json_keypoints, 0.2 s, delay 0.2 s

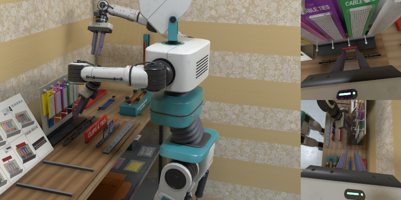R 598 -206 1166, -2 41 -91, 100 3 0, 26. L 564 38 906, 49 7 -87, 13 -99 0, 41. Base. Camera -508 1488 1623, 39 -85 -34, -91 -42 1
{"right": {"points": [599.6, -254.4, 1275.8, 574.9, -206.4, 1166.2, 620.7, -204.9, 1166.1]}, "left": {"points": [505.0, 30.0, 1010.8, 567.6, 7.6, 906.3, 559.6, 68.5, 906.5]}, "base": [0.0, 0.0, 0.000]}

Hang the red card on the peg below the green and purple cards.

{"right": {"points": [599.7, -254.6, 1275.6, 574.9, -206.6, 1166.0, 620.7, -205.1, 1165.9]}, "left": {"points": [525.3, 32.9, 1010.7, 587.8, 11.6, 906.2, 580.1, 70.4, 906.5]}, "base": [0.0, 0.1, 0.000]}
